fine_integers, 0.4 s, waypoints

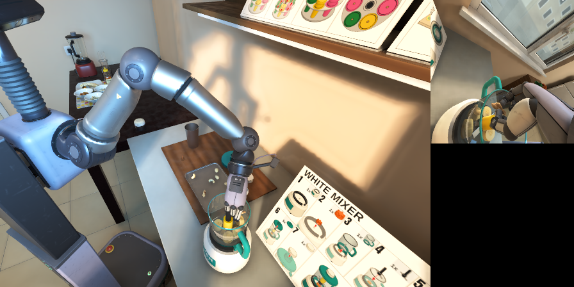R 134 -580 218, 0 0 -100, -99 -16 0, 1, tips 15 28 91, 16 46 91, 6 38 53, -8 36 48. Base. Camera -191 -677 726, 70 35 -62, 44 -90 -1
13429,-58035,21818,-23927,20340,38,100,1453,2815,9058,1604,4592,9082,563,3758,5340,-838,3562,4791,0,0,0

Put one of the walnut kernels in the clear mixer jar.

13454,-58023,19540,-23946,20341,2,0,1493,3207,8870,1592,4346,8956,563,3760,5331,-834,3485,4859,5,1,5
